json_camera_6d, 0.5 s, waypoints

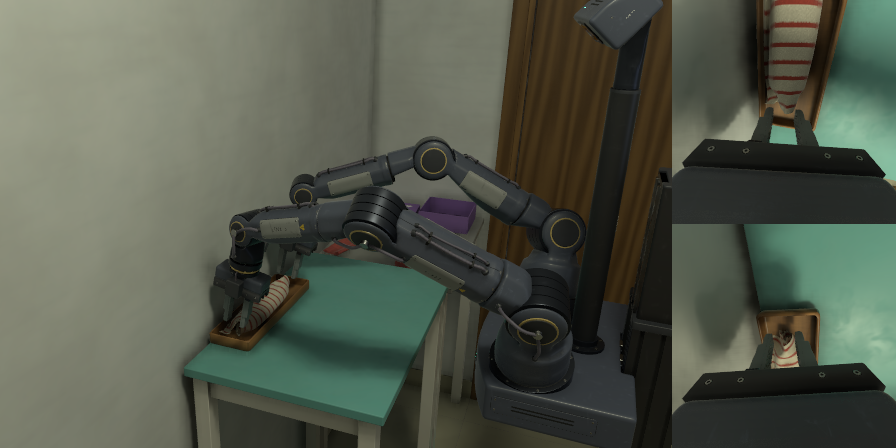R -123 118 1607, -21 88 42, 90 34 -26, 30. L -218 205 1379, -21 88 42, 91 33 -26, 30. Base. Camera 744, 1 -93 -36
{"right": {"position": [-0.123, 0.118, 1.607], "rotation": [0.371, -0.325, 0.870, 0.904, 0.341, -0.259], "gripper": 0.030}, "left": {"position": [-0.218, 0.205, 1.379], "rotation": [0.370, -0.329, 0.869, 0.906, 0.334, -0.260], "gripper": 0.030}, "base": [0.000, 0.000, 0.000]}

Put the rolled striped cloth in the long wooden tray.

{"right": {"position": [-0.058, 0.060, 1.572], "rotation": [0.372, -0.321, 0.871, 0.904, 0.338, -0.261], "gripper": 0.030}, "left": {"position": [-0.161, 0.152, 1.323], "rotation": [0.371, -0.329, 0.869, 0.906, 0.334, -0.260], "gripper": 0.030}, "base": [0.001, 0.000, -0.001]}
